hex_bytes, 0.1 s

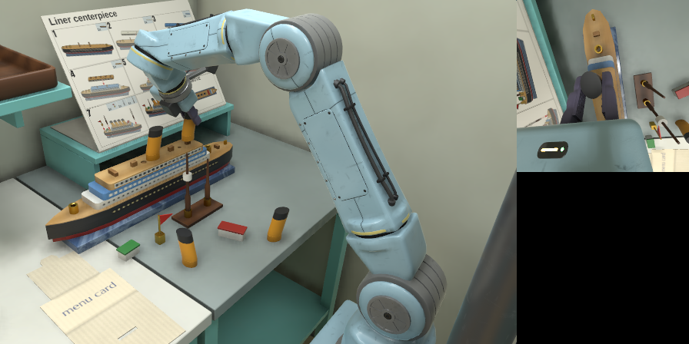R -117 401 932, 34 84 43, 78 1 -63, 23. Camera 571, 3 49 87, 100 -6 0

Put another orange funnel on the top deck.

7F5801814800800800FFF
